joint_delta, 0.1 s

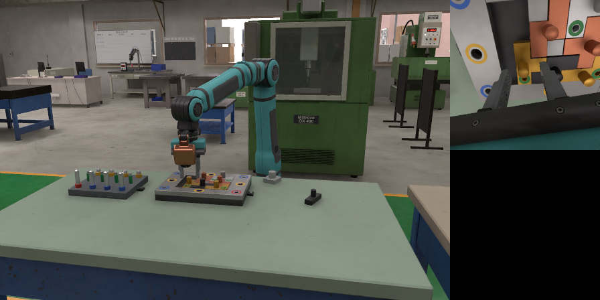R joints 11 3 101 0 76 -29, 670 -113 921, 0 0 -100, -32 95 0, 44. Camera 1772 459 1331, -90 -36 -26, -37 93 -1

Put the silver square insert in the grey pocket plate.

R478469513500517522500
